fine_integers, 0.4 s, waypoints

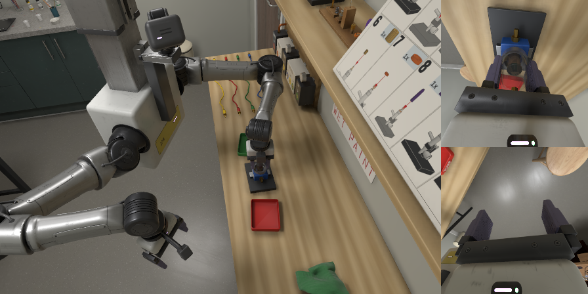R 288 -429 240, 13 9 -99, -19 -98 -11, 94. L 433 8 91, 0 0 -100, 96 29 0, 44. Base. Camera 579 -699 978, -26 62 -74, 95 29 -9
28793,-42938,24045,-30224,3009,-1870,9400,43266,789,9068,18683,25243,-41,4389,0,0,0

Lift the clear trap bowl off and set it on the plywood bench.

28797,-42937,24051,-30224,3009,-1871,9400,43286,808,9060,12838,28655,-34,3420,-2,4,1
